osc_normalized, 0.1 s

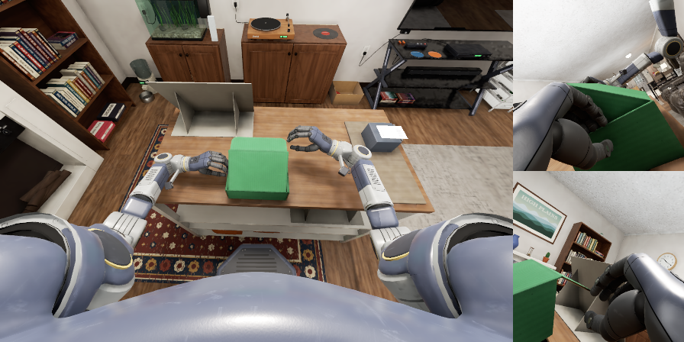R 499 -136 976, 21 84 -50, 34 41 85, 21, tips 15 30 124, 21 65 125, 4 67 126, -13 65 121, -27 66 110. L 419 126 893, -8 -82 -56, -5 57 -82, 19, tips 15 -30 125, 21 -63 125, 4 -64 125, -11 -64 121, -28 -66 109. Base. Head 0 60. Camera 70 -1 1483, 52 0 -86, 0 -100 0

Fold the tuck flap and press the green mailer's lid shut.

[-0.020, -0.008, 0.082, -0.146, 0.043, -0.065, 0.58, 0.000, 0.000, 0.000, 0.000, 0.000, 0.000, 0.000, 0.000, 0.000, 0.000, 0.000, 0.000, 0.000, 0.000, 0.000, 0.000, -0.003, 0.000, 0.000, 0.000, 0.000, 0.93, 0.000, 0.000, 0.000, 0.000, 0.000, 0.000, 0.000, 0.000, 0.000, 0.000, 0.000, 0.000, 0.000, 0.000, 0.000, 0.000, 0.000, 0.000, 0.000, 0.000]
